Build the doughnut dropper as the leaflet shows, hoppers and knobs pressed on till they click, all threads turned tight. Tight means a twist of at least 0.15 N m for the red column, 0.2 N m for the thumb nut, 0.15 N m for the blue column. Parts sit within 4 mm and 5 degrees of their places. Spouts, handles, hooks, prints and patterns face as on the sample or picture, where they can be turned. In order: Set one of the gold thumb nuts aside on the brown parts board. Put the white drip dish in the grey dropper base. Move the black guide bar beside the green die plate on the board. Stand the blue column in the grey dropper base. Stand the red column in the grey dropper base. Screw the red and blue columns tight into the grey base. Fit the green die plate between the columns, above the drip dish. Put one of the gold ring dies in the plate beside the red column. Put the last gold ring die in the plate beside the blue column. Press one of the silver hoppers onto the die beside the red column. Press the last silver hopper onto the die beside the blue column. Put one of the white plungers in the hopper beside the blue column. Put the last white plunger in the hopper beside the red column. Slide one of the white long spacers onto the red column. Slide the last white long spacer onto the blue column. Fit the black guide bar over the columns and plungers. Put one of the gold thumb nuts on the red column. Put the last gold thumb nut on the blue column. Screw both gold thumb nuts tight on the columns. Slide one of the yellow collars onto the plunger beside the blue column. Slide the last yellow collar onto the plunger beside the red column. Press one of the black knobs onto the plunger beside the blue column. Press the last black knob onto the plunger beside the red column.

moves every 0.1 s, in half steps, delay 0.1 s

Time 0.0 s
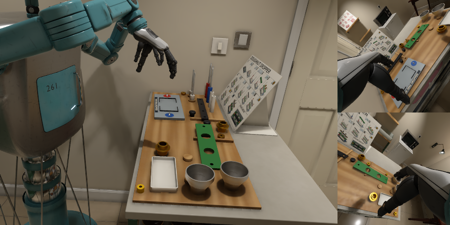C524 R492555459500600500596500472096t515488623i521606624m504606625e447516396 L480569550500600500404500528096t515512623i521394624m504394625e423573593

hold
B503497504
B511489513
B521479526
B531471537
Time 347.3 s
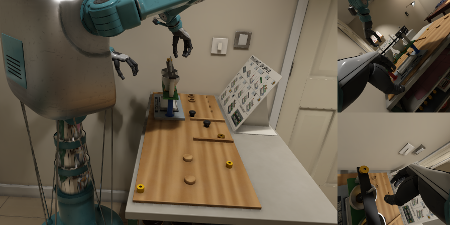C524 R518563562500600500577500564039t515520624i521574625m504574625e523491480 L454595575541591489412542522055t515488625i521419626m504418625e356586557

R546550415500512500500e526522431
R544550415500512500500e526538425
R544550415498514500500e525550421
R544550415498514500500e519554418
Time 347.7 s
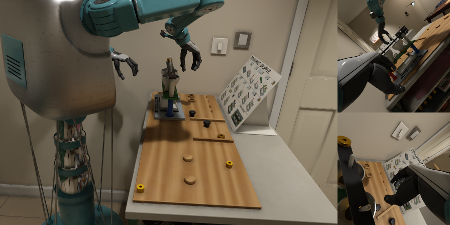C524 R528574544500600501582499557039t515520624i521574625m504574625e529497465 L454595575541591489412542522055t515488625i521419626m504418625e356587557

R544550415500512500500e511552417
R546550415500512500500e504552414 Le500500502
R546550415500512500500e495552417
R546550415500512500500e490538422 Le502500498
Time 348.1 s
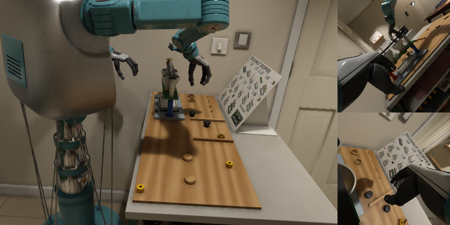C524 R538585525500600501587500549039t515520624i521574625m504574625e532508447 L454595575541591489412542522055t515488625i521419626m504418625e356586557

R544550415500512500500e485530429
R544552415500512500500e481534431
R546550415500512500500
R544550415498512500500
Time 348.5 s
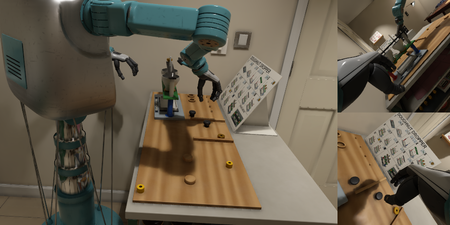C524 R548596507500600501591500541039t515520624i521574625m504574625e529516430 L454595575541591490412542522055t515488625i521419626m504418625e356587556

R544550415498514500500
R541550419500512500500
R535552434500510500500
R525554453500508500500
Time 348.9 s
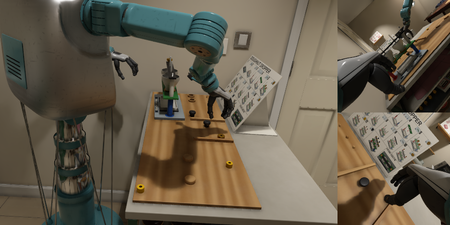C524 R558608487500600500595500531039t515520624i521574625m504574625e524520418 L454594575541591490412542522055t515488625i521419626m504418625e356587556

R513546478
R505534493
R500518500
hold
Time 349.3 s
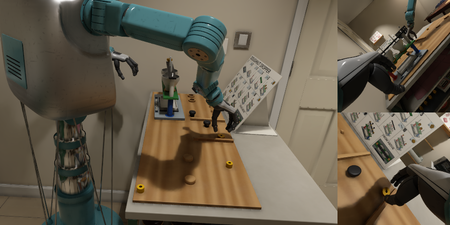C524 R561617483500600500596500529039t515520624i521574625m504574625e525523420 L454595575541591490412542522055t515488625i521419626m504418625e356587556

hold
R500500500
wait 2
R500512500
R502524502500498500500
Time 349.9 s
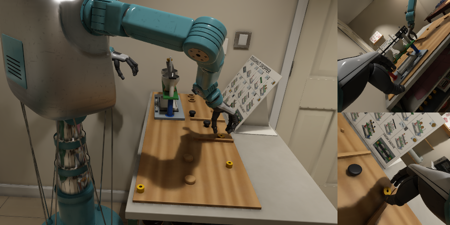C524 R561617483500600500596500529039t515520624i521574625m504574625e525523420 L454595575541591490412542522055t515488625i521419626m504418625e356587556

R502528502
R500526500
R500516500
R500506500
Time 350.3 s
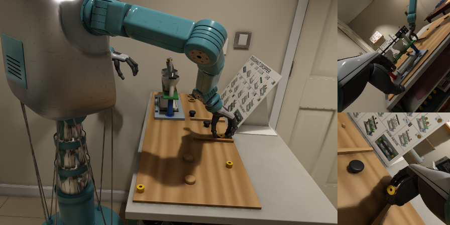C524 R561623483500600500596500530039t515520624i521574625m504574625e526525423 L454595575541591490412542522055t515488625i521419626m504418625e356587556

hold
hold
Rt500504500i500496500m500496500
hold
Rm500495500
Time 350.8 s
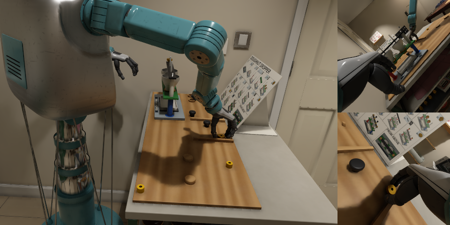C524 R561623483500600500596500529036t515521624i521572625m504572625e526525424 L454595575541591490412542522055t515488625i521419626m504418625e356587556

Rt500503500i500496500m500495500
Rt500503500
Ri500496500m500495500
Rt500503500i500496500m500495500
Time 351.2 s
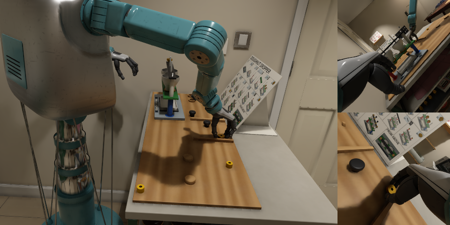C524 R561623483500600500596500529027t515525624i521567625m504566625e526525423 L454595575541591490412542522055t515488625i521419626m504418625e356587556

Rt500503500m500495500
Rt500499500i500496500m500501500
Rt500503500i500499500m500499500
Rt501511498i499495499m500496499
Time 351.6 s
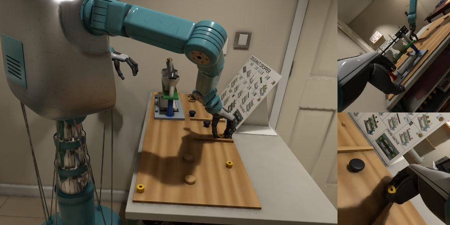C524 R561623483500600500596500529025t515524624i521565625m504565626e526525423 L454595575541591490412542522055t515488625i521419626m504418625e356587556

Rt502518495i499492497m500493497
R500492500t501514497i499493498m500495498
R500480500t501514497i500491498m500494498
R491462507500496500500t500513497
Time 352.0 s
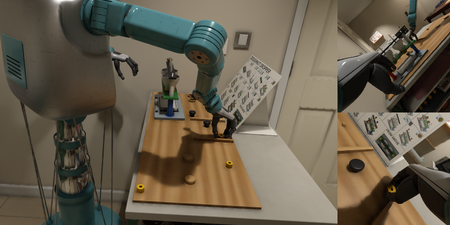C524 R561622483500600500596500530022t516527624i521565625m504564625e526525423 L454595575541591490412542522055t515488625i521419626m504418625e356587556

R475442519500490500500
R459428535500484500500t500515496i499490497m501493498
R445426545500476500500t501517495i499489496m501492497
R437430550500472500500t501519494i499488496
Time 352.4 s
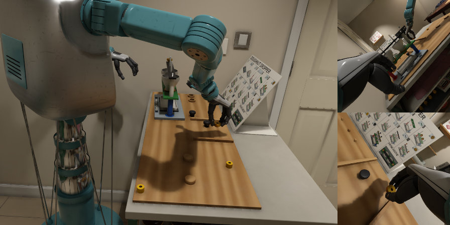C524 R554609488500600500593500538022t515527624i521564625m504564626e524521418 L454594575541591490412542522055t515488625i521419626m504418625e356587556

R432432553500472500500
R432432553500472500500
R434432554500472500500
R434430554500472500500
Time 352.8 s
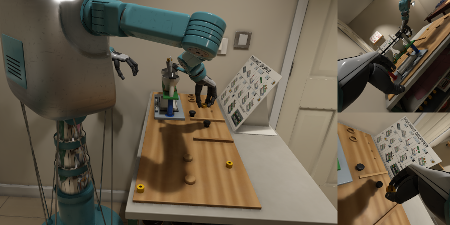C524 R540594499501600500582499557021t515527624i521564625m504564626e523519417 L454595575541591490412542522055t515488625i521419626m504418625e356587556

R434430552500472502500e513480524
R432432551500470502500e516472532
R434430554500472500500e519470541
R434432554500472500500e518476547
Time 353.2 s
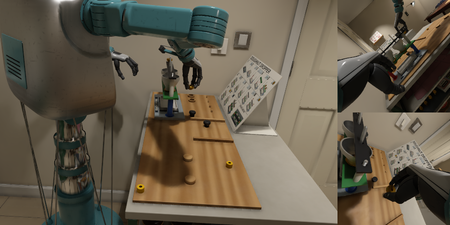C524 R525579510501600500568499573021t515527624i521564625m504564626e526515422 L454594575541591490412542522055t515488625i521419626m504418625e356587556

R434432554500472502500e519472551
R437440550500472502500e515470553
R443456545500476500500e513472550
R459484533500482500500e508480544
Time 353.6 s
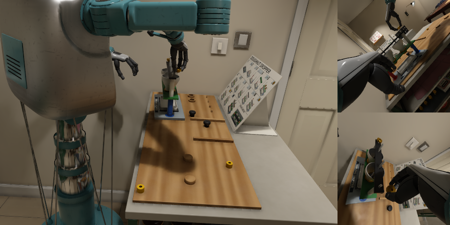C524 R510565522501600500550500586021t515527624i521564625m504564626e530507435 L454594575541591490412542522055t515488625i521419626m504418625e356586556

R482510516e505498523
R495520503
hold
hold
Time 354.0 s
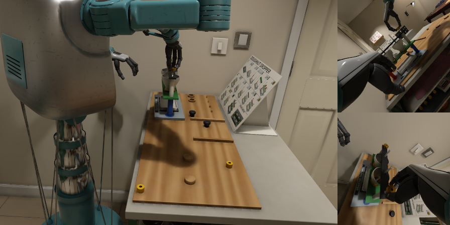C524 R508567524500600500547500588021t515527624i521564625m504564626e531507439 L454595575541591490412542522055t515488625i521419626m504418625e356586556

Rt500513497i499492498m500494498
hold
hold
R502502500
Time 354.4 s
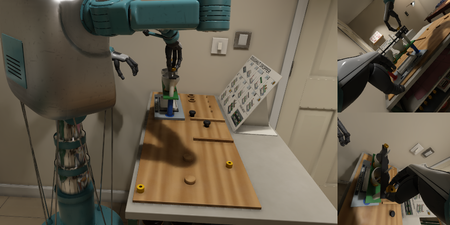C524 R508567524500600500547500588022t515527624i521564625m504564626e531508439 L454595575541591490412542522055t515488625i521419626m504418625e356586556

R502506502
R503510505
R502510502
R500510500
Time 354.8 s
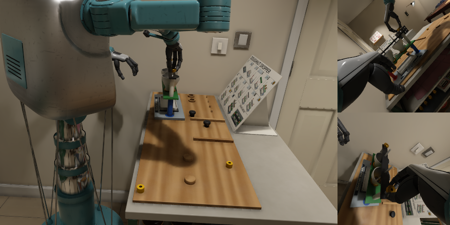C524 R508569525500600500547500588022t515527624i521564625m504563626e531508439 L454595575541591490412542522055t515488625i521419626m504418625e356586556

R500510500
R500510500
R500510500
R500510500
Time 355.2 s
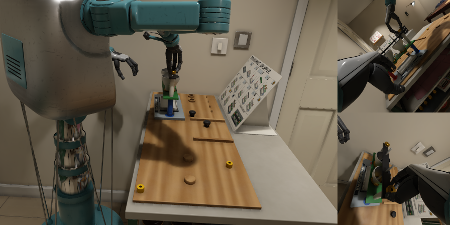C524 R508571525500600500547500588022t515527624i521564625m504563626e531509439 L454595575541591490412542522055t515488625i521419626m504418625e356586556

R500508500
R500504500
R500504500t500515496
Rt500517495i500490497m501493497
Rt500519494i500489496
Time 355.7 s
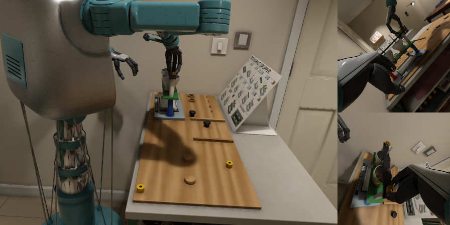C524 R508572525501600500547500588021t515527624i522563625m504563626e531510440 L454595575541591490412542522055t515488625i521419626m504418625e356586556

R500500500t500520494m501492497
Ri499489496
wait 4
Rt500514496i499493498m500494498 L500488500t500499500m500501500
L502472500t500492499i500504499m500502499
L510450503t500497500i500502500m500502500
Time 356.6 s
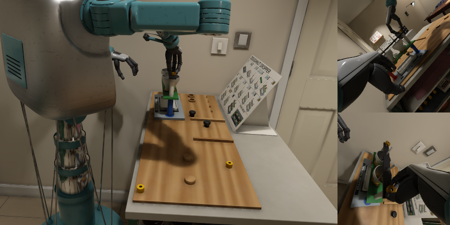C524 R508572525500600500547500588021t515527624i522563625m504563626e531510440 L454594575541591490412542522054t515488625i521419626m504418625e356586557

L522434505500496502500t500495500i500503500m500502500
L537438507499484510500t501487498i500509499m500506499
L551450509498474516500t500499500i500501500m500501500
L565460511498470518500t500503500m500501500e595492517
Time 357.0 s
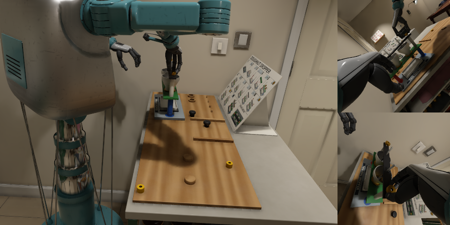C524 R508572525500600500547500588022t515527624i521564625m504563626e531510440 L459581577537593492409538515039t516478624i521426625m504423625e368585565

L573464512498468516500e595482525
L575468514498468516500i500499500e583466544
L573468516498468518500e577452555
L573468514498468518500e580442553
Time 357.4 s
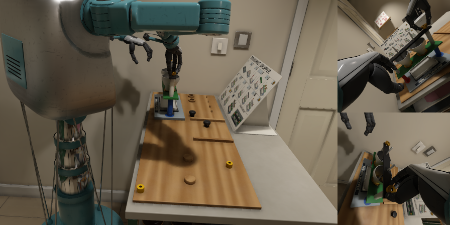C524 R508572525500600500547500588022t515527624i521564625m504563626e531510440 L473574579527596497404527496046t515483624i521423626m504422625e383581570

L575468514498468516500e580436547
L575468514498468516500e581428539
L575466514498468516500e581420531
L575466514498468516500e580412523
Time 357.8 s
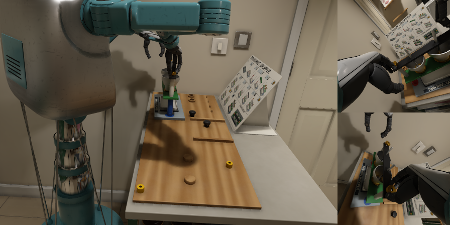C524 R508572525500600500547500588022t515527624i521564625m504563626e531510440 L488567583514599500405514472046t515484624i521423625m504422625e401567580

L571472516498468516500e575410514
L559490512498474514500e558428504
L543508508499480510500e540458491
L524522505
